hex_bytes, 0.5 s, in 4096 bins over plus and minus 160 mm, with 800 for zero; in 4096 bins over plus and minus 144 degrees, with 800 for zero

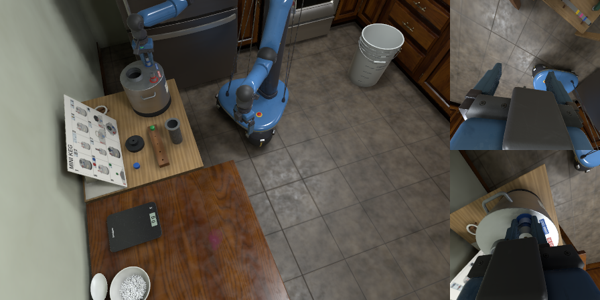R -422 1023 1178, 0 100 1, 100 0 9, 28. L 61 1157 862, 0 100 0, -61 0 79, 94. Base. Camera 1250, -2 85 53, 100 3 0

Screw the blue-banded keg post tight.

7F68008027FE80199EFFF800800800800800800000800800800
